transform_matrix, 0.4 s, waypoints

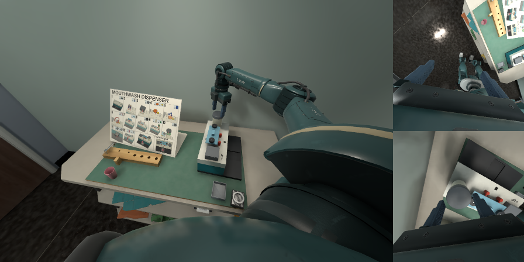R 521 -488 224, 1 1 -100, -99 14 -1, 66. L 392 278 620, 0 0 -100, 0 -100 0, 110. Base. Head -35 42. Camera 98 -48 619, 61 -43 -67, -57 -82 0
right matrix: -0.143 -0.990 0.007 0.521 -0.990 0.143 0.005 -0.488 -0.006 -0.006 -1.000 0.224; gripper: 0.066
left matrix: 1.000 0.000 0.001 0.392 0.000 -1.000 0.000 0.278 0.001 0.000 -1.000 0.620; gripper: 0.110
base: 0.000 0.000 0.000
head: -0.611 0.733

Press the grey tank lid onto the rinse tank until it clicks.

right matrix: -0.143 -0.990 0.006 0.521 -0.990 0.143 0.005 -0.488 -0.006 -0.005 -1.000 0.224; gripper: 0.032
head: -0.610 0.732
